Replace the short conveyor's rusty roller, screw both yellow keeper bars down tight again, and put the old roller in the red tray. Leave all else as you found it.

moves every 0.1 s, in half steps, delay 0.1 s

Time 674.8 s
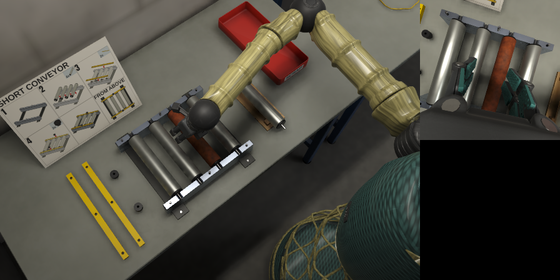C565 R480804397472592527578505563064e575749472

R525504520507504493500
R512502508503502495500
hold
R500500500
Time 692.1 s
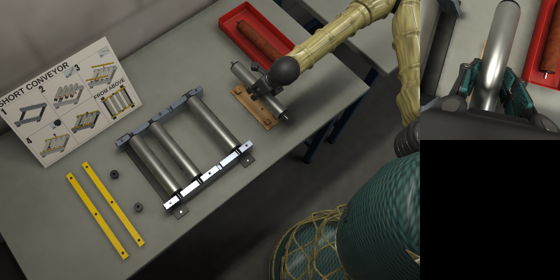C565 R537810436477593529578500562047e643751491

R409488438
R412494437
R412496437
R411496439
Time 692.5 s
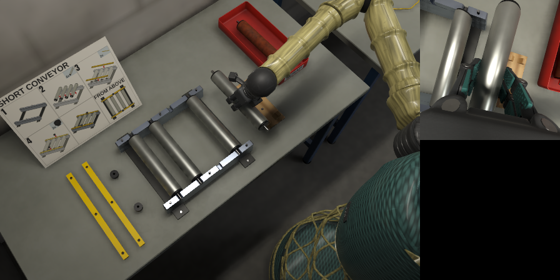C565 R518809423478593529579499562047e615749487

R411496439
R412496437e390520466
R412496437
R411500439
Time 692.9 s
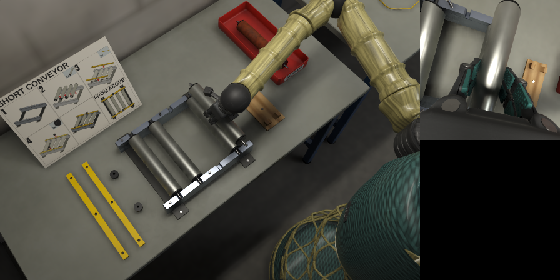C565 R498808410478593529579499562047e590750479

R417506443
R445526460
R473548479
R493544495
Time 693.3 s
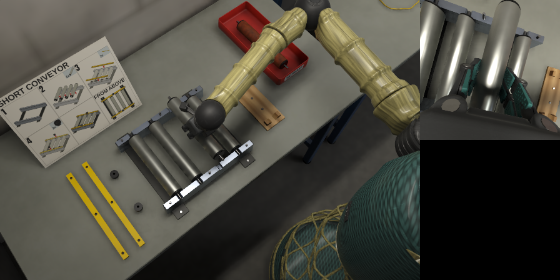C565 R483813399478593530579499562047e576753472

R500528500e502520501
R503512499
hold
hold
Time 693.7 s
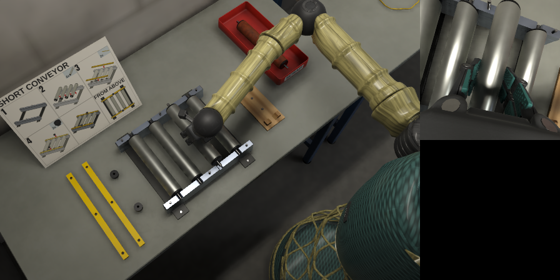C565 R483819399477593529578500562047e576755472

hold
hold
hold
R500502500
R500508500
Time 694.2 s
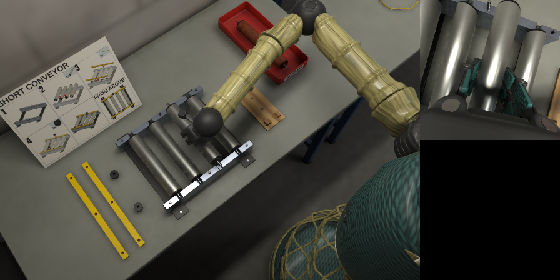C565 R483819399477593529578500562047e576756472

R500512500
R500514500
R501516498
R501516498
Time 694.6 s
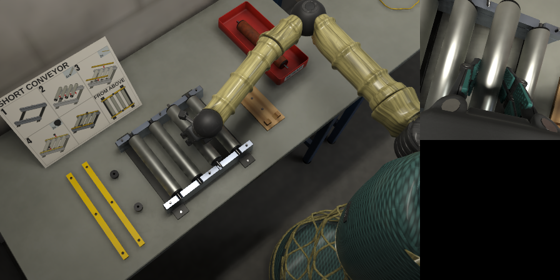C565 R483823400477593529578500562047e576757472

R501516498
R501514498
R501512498
R501510498
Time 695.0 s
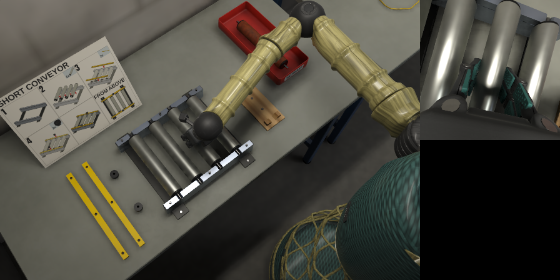C565 R483827399477593529579500562047e576759472

R498506499
hold
R499498497
hold
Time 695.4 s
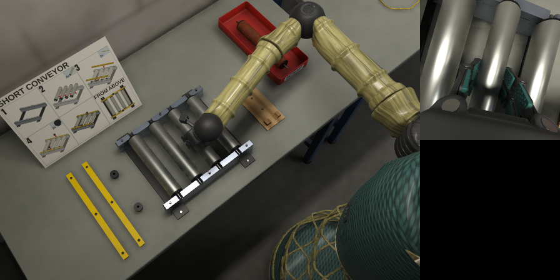C565 R483828400477593530578500562047e576759472

R499500497500500500515
hold
R501498498
R500498500
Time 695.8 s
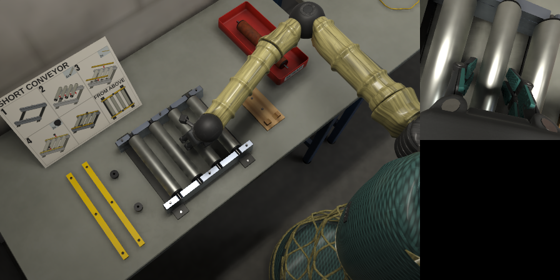C565 R483828399477593530578500562062e575759471

hold
hold
hold
R501488498
R501472498
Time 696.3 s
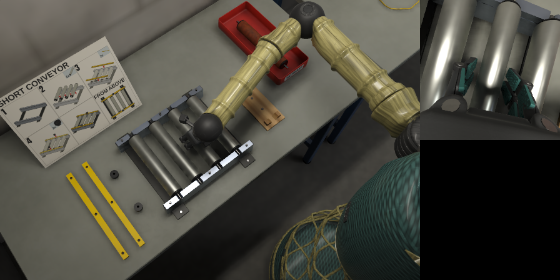C565 R483828399477593530578500562062e575759472

R500448500e503484502
R497430498497500501484
R486418488489498505500
R471418475483496510500
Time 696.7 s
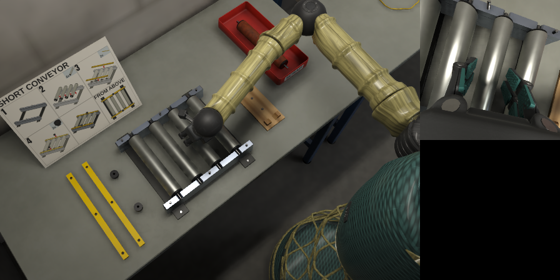C565 R482816399476593528578502562059e576753472

R443438456481496514500
R421468441481496514500e454506471
R412486435484496513500e444516464
R409492431485496511500e441516459
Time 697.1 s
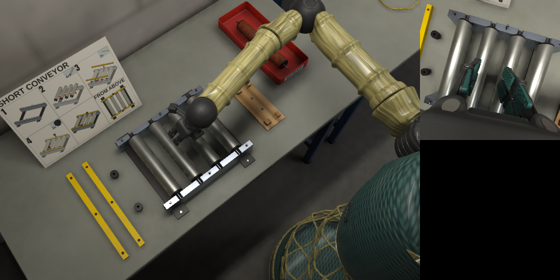C565 R469805389467593514576517563046e568753467

R411494432488496511500
R411496432492498509500
R411498432
R411502432
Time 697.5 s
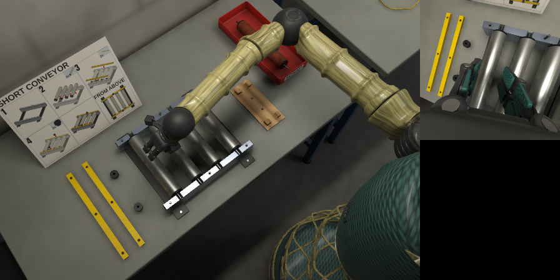C565 R449803374462592506573526563046e553754455

R411504432504500501500
R413504433510502500500
R411508432515502496500e416500392
R413514433517504492500
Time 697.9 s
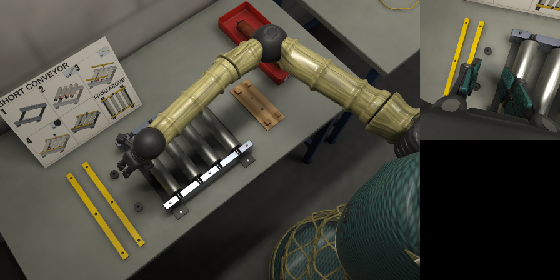C565 R430804360463592511574523563046e536752434

R418530436521504490500
R426544445523504491500
R448558459522504493500
R470564477518504495500
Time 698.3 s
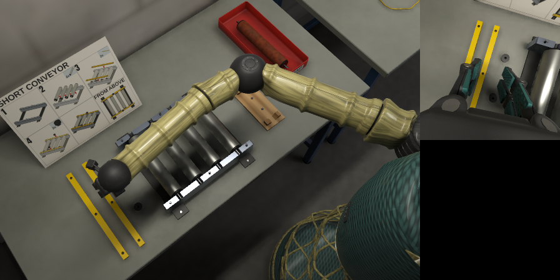C565 R413811347471592525577507563046e522753407

R488552492512502496500
R498534499508502498500
R500514500
hold
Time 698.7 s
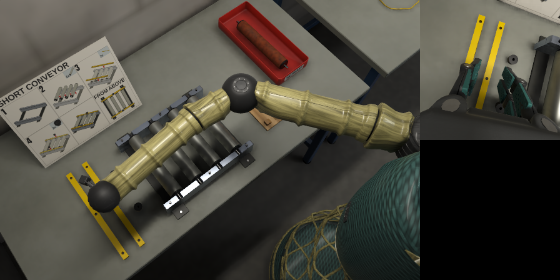C565 R411821345474591533579500562046e519756401

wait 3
R501500498
hold
R503502499
hold
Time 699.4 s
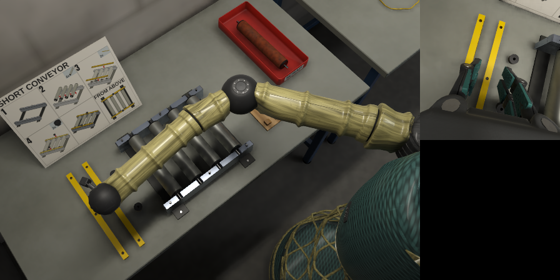C565 R411821345474591533579500562046e519756401

hold
R500500500
hold
R500502500500500500490
R500510500
R500520500
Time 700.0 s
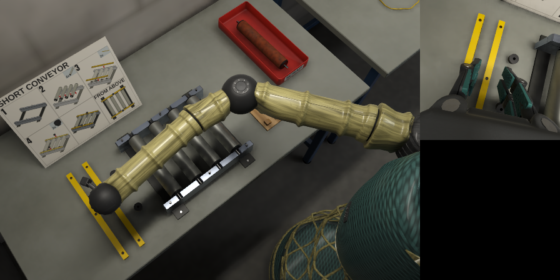C565 R411822345474591533579500562038e519756401

R500538500
R500552500
R499548502
R499536502
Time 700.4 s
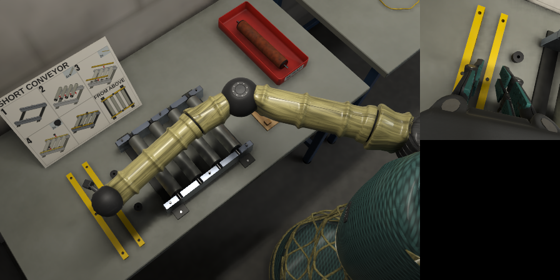C565 R411831345474591533579500562036e519761400

R500526500
R501520498
R500510500
hold
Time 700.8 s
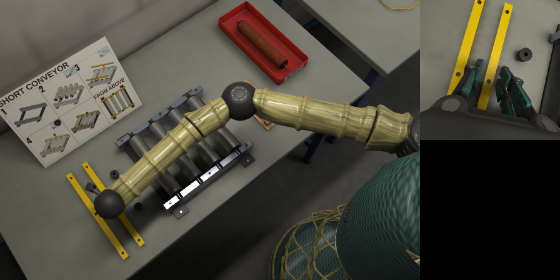C565 R411836345474591533579500562036e519764399

hold
R501498498500500500464
R500500500
R500500500
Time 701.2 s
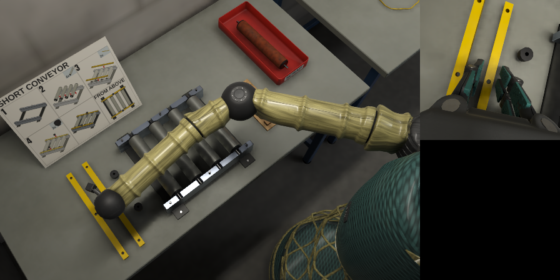C565 R411836345474591533579500562022e519763400

hold
R500494500e502506504
R500486500
R500472500
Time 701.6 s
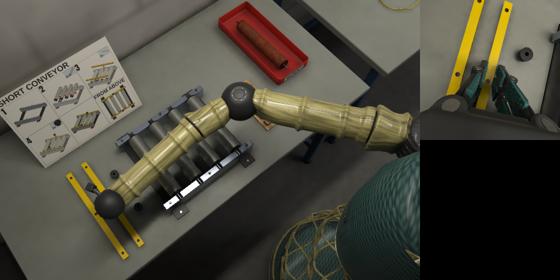C565 R411836346474591533579500562019e520764400

R501458498
R504458498
R501466498
R499478502
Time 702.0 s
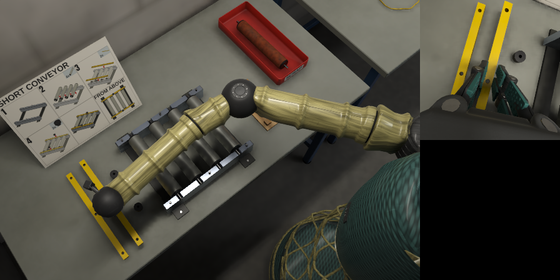C565 R411828345474591533579500562019e520760401

R500490500
hold
hold
hold
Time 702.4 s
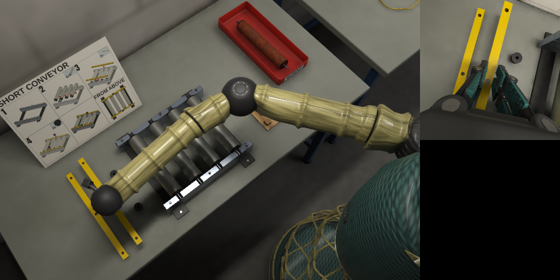C565 R411826346474591533579500562019e520759401

R501488498
R501476498498496499500
R500456500498488496500
R504440501497476493500
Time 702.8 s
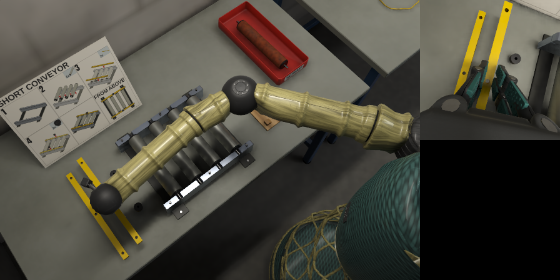C565 R411821346473591532576500565019e520756402

R524428504496462492500
R548430508495452489500
R574452516494450491500
R590476521494452491500
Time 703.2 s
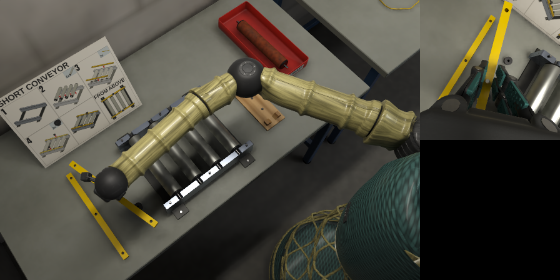C565 R420808347471594520550498586019e526749417

R599492522496454492500e560504604
R600498520495456494500e560512597
R603502520495456497500e564512590
R602500521497456498500e568510588
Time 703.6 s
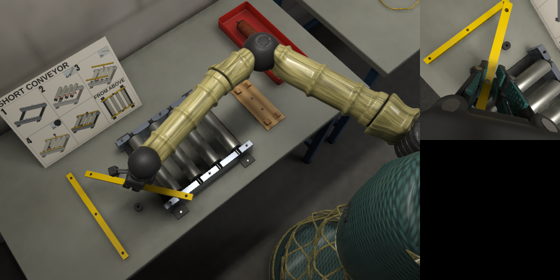C565 R442807352469595506518500598019e539750439

R603504522497456498500
R601496523496456499500
R603502520496456502500
R603500520498456503500
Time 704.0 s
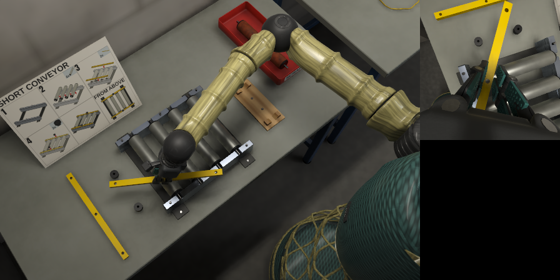C565 R464807357468594493485502599019e555752457

R602502521498456503500e583512569
R602502521498456506500e588516565
R599502519497458508500e589514561
R590504518497460508500
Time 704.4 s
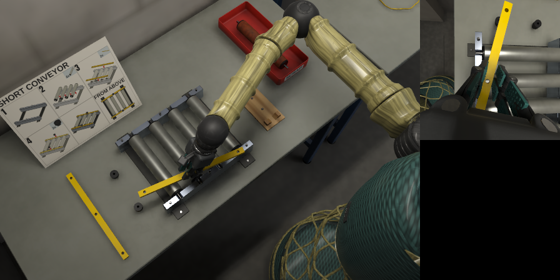C565 R486807361467592481453501588019e574754471

R564516512498468506500
R539530507499478504500
R516534501499488502500
R504526501
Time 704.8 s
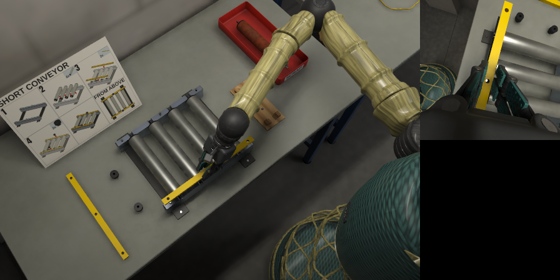C565 R495812363467591474438500579019e584757476

R500514500
hold
hold
hold
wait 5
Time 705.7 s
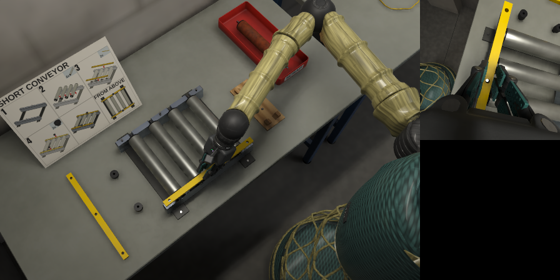C565 R495814363467591474438500579019e584758477

R500502500
R500506500
R498510499
R498514499
R500516500
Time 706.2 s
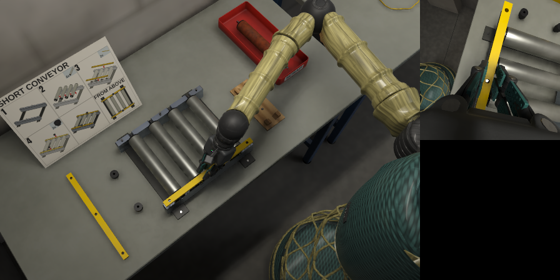C565 R495816363467591474438500579019e584759476

R500514500
R500514500
R500514500
hold
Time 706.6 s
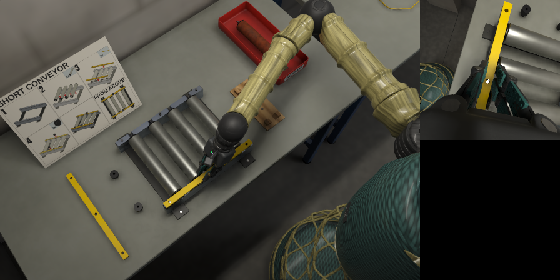C565 R495819363467591474438500579019e584761476

hold
R500502500500500500522
hold
hold
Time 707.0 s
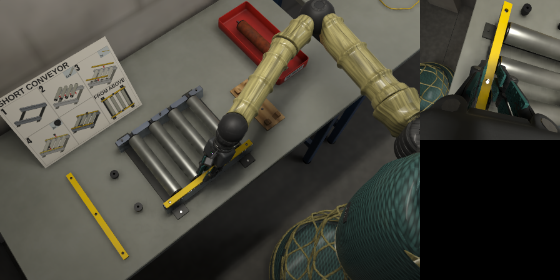C565 R495820364467591474438501579040e584761476

hold
R501498498
hold
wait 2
R500490500
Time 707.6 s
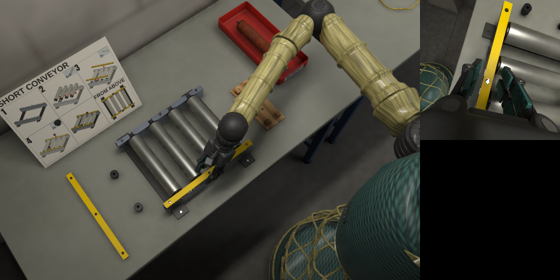C565 R495820364467591474438501579042e584761476

R500476500500500500504
R498456499500508500500
R492440494501518498500e486474495
R461442486499530497500e455474477
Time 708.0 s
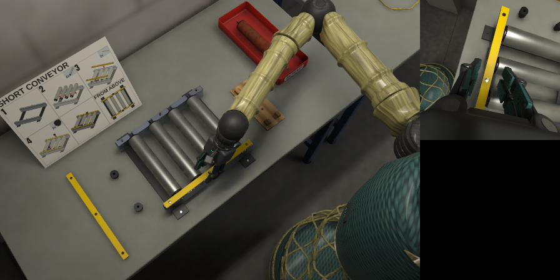C565 R495813364466591475442501581046e583756476

R428460477498540496500e428480460
R405476472498540496500e416486450
R401484471497538498500e414488441
R401490471498538499500
